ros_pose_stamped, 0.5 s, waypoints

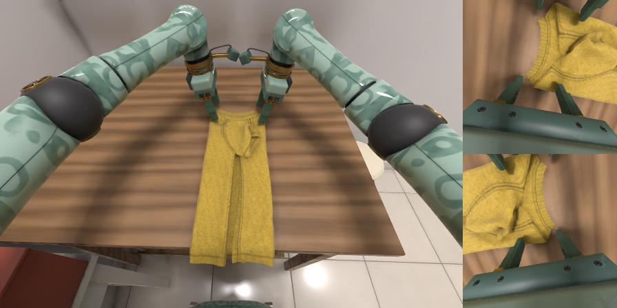R 666 -88 63, -6 19 -98, 100 -1 -6, 64. L 676 50 66, -6 -21 -98, -100 2 6, 67. Base. Head 0 54. Camera 226 0 458, 58 0 -81, 0 -100 0
right_pose: {position: {x: 0.6664, y: -0.0882, z: 0.0631}, orientation: {x: -0.709, y: -0.698, z: -0.046, w: 0.090}}
right_gripper: {position: 0.0643}
left_pose: {position: {x: 0.6760, y: 0.0498, z: 0.0662}, orientation: {x: 0.699, y: -0.707, z: 0.052, w: 0.095}}
left_gripper: {position: 0.0669}
base: {forward: 0.0000, left: 0.0000, turn_left: 0.000}
head: {pan: 0.002, tilt: 0.951}

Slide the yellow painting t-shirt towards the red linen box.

right_pose: {position: {x: 0.6666, y: -0.0883, z: 0.0447}, orientation: {x: -0.709, y: -0.698, z: -0.046, w: 0.090}}
right_gripper: {position: 0.0423}
left_pose: {position: {x: 0.6766, y: 0.0497, z: 0.0479}, orientation: {x: 0.700, y: -0.706, z: 0.051, w: 0.096}}
left_gripper: {position: 0.0429}
base: {forward: -0.0002, left: 0.0000, turn_left: 0.000}
